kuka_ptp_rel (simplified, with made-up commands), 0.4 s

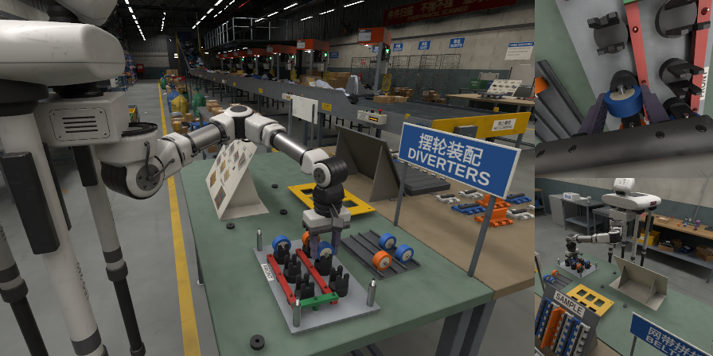R joints -40 101 98 113 84 79 18, 681 -120 72, 1 1 -100, -100 -1 -1, 49. Torso joints 681. Base. Camera 350 -702 534, 27 89 -36, 96 -29 -1

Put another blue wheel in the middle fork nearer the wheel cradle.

PTP_REL {A1 0.31, A2 -0.64, A3 0.99, A4 -0.10, A5 0.94, A6 -0.65, A7 -0.24}
GRIP(38.6)
